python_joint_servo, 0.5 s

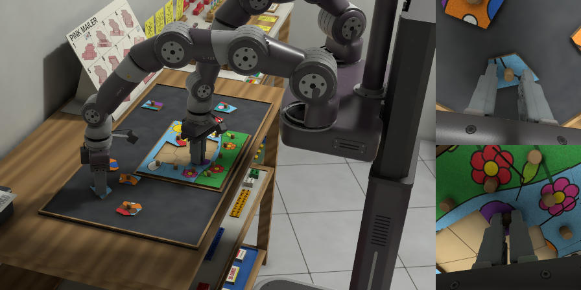R joints -39 43 42 73 0 22 56, 376 63 33, 0 0 -100, 29 96 0, 10. L joints 10 73 6 63 0 38 20, 565 282 28, 0 1 -100, -50 87 0, 28. Torso joints 755. Base. Camera -156 1605 1041, 25 -82 -51, -95 -32 4
right.servo_j([-0.674, 0.744, 0.733, 1.281, -0.005, 0.383, 0.970])
right.gripper.move(0.010)
left.servo_j([0.179, 1.269, 0.105, 1.092, -0.009, 0.669, 0.350])
left.gripper.move(0.028)
torso.move(0.755)
base.move(0.000, 0.000, 0.000)

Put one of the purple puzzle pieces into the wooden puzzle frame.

right.servo_j([-0.674, 0.746, 0.733, 1.281, -0.005, 0.383, 0.969])
right.gripper.move(0.025)
left.servo_j([0.179, 1.271, 0.105, 1.090, -0.007, 0.670, 0.349])
left.gripper.move(0.000)
